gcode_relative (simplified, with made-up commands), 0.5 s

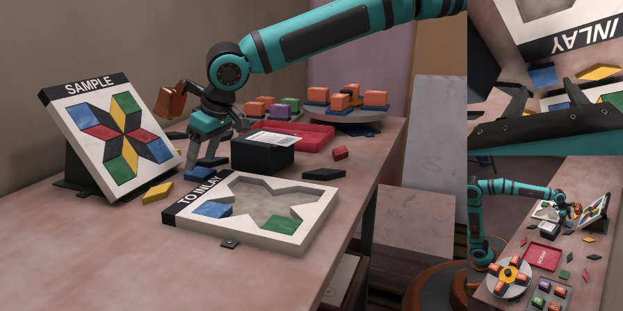R 606 520 48, 33 10 -94, -26 96 0, 70. Camera -80 1077 367, 68 -65 -34, -70 -71 -3

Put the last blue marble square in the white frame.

G91 G1 X4.8 Y1.7 Z-17.5 A0.0 B0.0 C0.0 S62.9
